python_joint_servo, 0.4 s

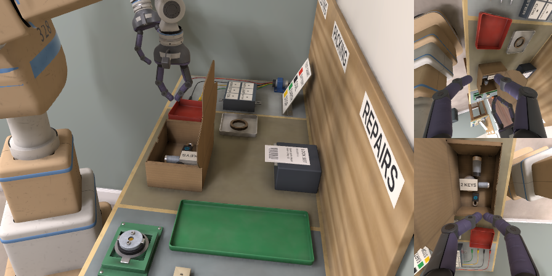R joints 107 -4 -111 83 -70 18 21, 386 -48 993, 0 0 -100, -92 40 0, 1, tips 0 -10 146, 0 8 147. L joints 76 54 -72 117 -68 2 -48, 379 192 1010, 14 -51 -85, 92 -24 30, 40, tips 0 29 146, 0 -28 146. Torso joints 568. Base. Camera 227 -957 1463, 22 80 -55, 96 -26 1
right.servo_j([1.864, -0.075, -1.937, 1.448, -1.219, 0.321, 0.367])
right.gripper.move(0.001)
right.move_thumb(0.000, -0.010, 0.146)
right.move_index(0.000, 0.008, 0.147)
left.servo_j([1.327, 0.951, -1.252, 2.050, -1.195, 0.041, -0.832])
left.gripper.move(0.040)
left.move_thumb(0.000, 0.029, 0.146)
left.move_index(0.000, -0.028, 0.146)
torso.move(0.568)
base.move(0.000, 0.000, 0.000)

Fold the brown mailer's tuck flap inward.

right.servo_j([1.863, -0.070, -1.937, 1.450, -1.218, 0.321, 0.365])
right.gripper.move(0.000)
right.move_thumb(0.000, -0.001, 0.143)
right.move_index(0.000, -0.005, 0.143)
left.servo_j([1.328, 0.947, -1.253, 2.050, -1.197, 0.039, -0.828])
base.move(0.000, -0.003, -0.062)
